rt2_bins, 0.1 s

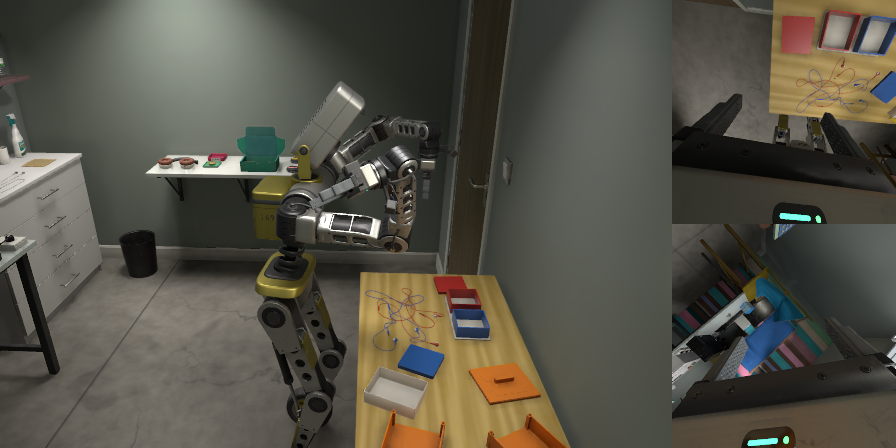R 196 -498 1390, -79 -55 -28, 37 -78 50, 110. L 421 199 1170, 0 0 -100, 0 -100 0, 110. Base. Camera 422 -1506 1801, -17 89 -41, 98 18 -1

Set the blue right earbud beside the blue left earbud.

0 143 143 134 121 150 131 0 128 128 128 128 128 128 0 128 128 128
